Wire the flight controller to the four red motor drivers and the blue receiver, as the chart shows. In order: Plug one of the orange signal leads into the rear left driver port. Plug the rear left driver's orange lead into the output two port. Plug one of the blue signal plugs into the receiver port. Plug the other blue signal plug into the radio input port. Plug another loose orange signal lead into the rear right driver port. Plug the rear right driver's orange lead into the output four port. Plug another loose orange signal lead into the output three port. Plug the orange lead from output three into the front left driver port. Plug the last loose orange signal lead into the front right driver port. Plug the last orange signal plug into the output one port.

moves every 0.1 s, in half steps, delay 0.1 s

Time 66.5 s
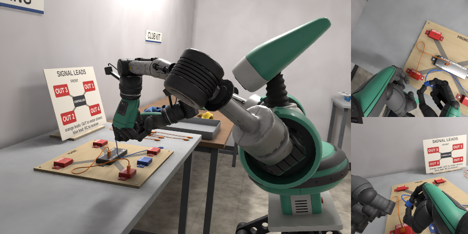C510 R469573534447571453425488565005t518533606i518560608m507545563r490542556l478542551e548538617 L476565522540570560552429547011t517472606i518434608m506457574r490460566l479461560e512513430

L496504510499504498500
L492510523499508496500
L484518536498512494500
L482522546499514492500e474510560
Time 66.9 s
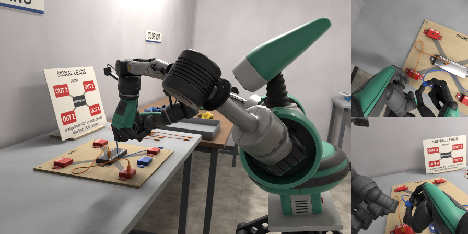C510 R469573534447571453425488565005t518533606i518560608m507545563r490542556l478542551e548538617 L475566524542569558553429546011t517472606i518434608m506457574r490460566l479461560e510513433

L484522547500510494500
L492518540499506498500
L500512526500502500500
L503508514
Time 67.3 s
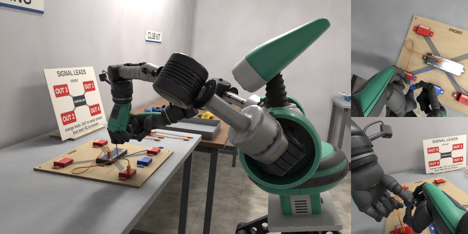C510 R469573534447571453425488565005t518533606i518560608m507545563r490542556l478542551e548538617 L472571533550568554553427543011t517472606i518434608m506457574r490460566l479461560e506516444

L504504505
hold
hold
hold
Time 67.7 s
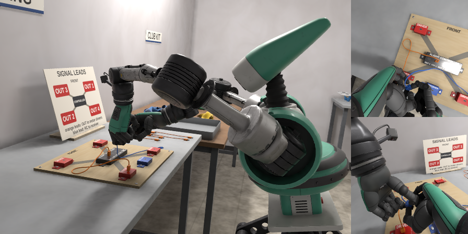C510 R469573534447571453425488565005t518533606i518560608m507545563r490542556l478542551e548538617 L472572535550568554553427543011t517472606i518434608m506457574r490460566l479461560e505516445

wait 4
Lt500495500i500505500
L502500499
Li500505500
Li501505500
Lt500499500i501505500
